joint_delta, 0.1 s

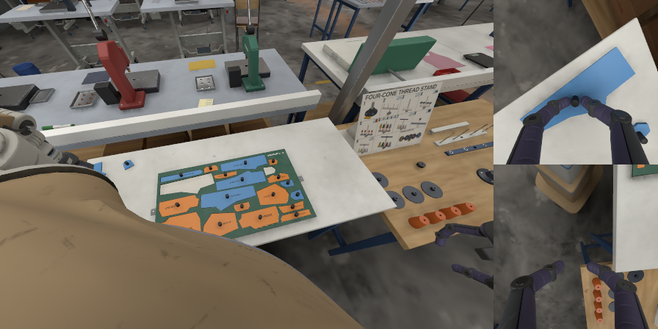R joints 118 55 -122 120 -75 9 119, 328 -356 181, 0 0 -100, 84 54 0, 34, tips 0 -26 146, 0 25 146. L joints 86 98 -138 58 -43 25 -108, 59 742 21, 0 0 -100, 98 19 0, 14, tips 0 15 146, 0 -15 147. Torso joints 567. Base. Head 28 56. Camera 78 35 604, 49 26 -83, 47 -88 0

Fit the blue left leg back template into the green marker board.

R500499500500500500501501t500500500i500501500 L500499496499504502503486t500496500i500505499 B500500500
